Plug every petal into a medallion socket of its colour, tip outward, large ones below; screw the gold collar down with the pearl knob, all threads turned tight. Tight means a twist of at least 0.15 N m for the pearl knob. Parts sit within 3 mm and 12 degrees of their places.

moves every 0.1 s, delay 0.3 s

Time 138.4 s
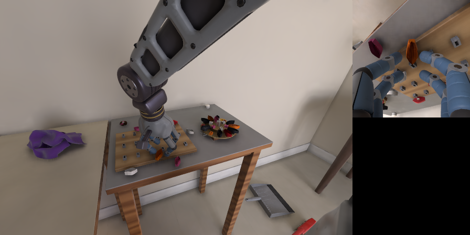C528 R488578344509595528404500529023t518480646i518519647m482520647r482481647e536475262 E481528

R500499500t500502500i500497500m500495500r500505500
R500491500t500499500i500499499m500494500r500506500
R502482501500503500500t500505498i500490496m500493497r500507497
R508481504500515500500t500515494i500477490m500481491r500518491
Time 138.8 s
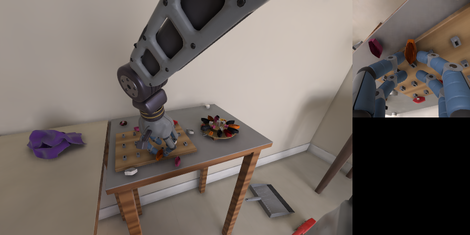C528 R488578344509595528404500529017t518483647i518516648m482514647r482486647e537475262 E481528

R515486507500528500500t500524489i500467482m500472483r500528483
R521493510500541500500t500526487i500465480m500474483r500526483
R525498511500549500500t500526487m500475484r500526484
R526501511500552500500r500525484
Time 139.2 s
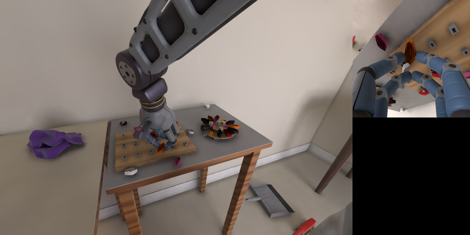C528 R493571346516596525417500555013t518484646i518513646m482505643r482495643e537475261 E481528

R526500511500553500500
R525500511500553500500
R524500510500553500500
R524500510500553500500
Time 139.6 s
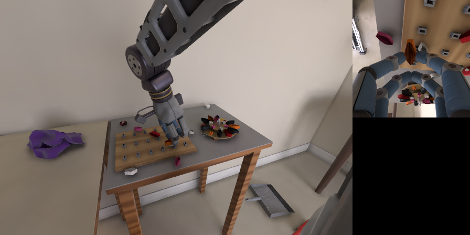C528 R504570350529596506479500598013t518485646i518513646m482505643r482495643e532475269 E481528

R523500511500553499500
R521501511500553499500
R520501511500553500500
R520500512500552500500
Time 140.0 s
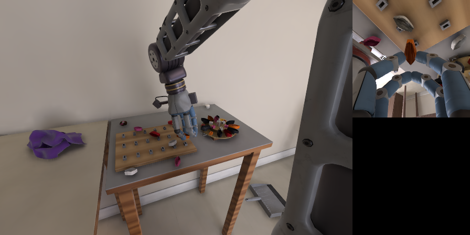C528 R514570353525595484554500584012t518485646i518513646m482505643r482495643e529477280 E481528

R520500513500552500500
R520500514500553499500
R520500515500553499500
R519501516500552500500
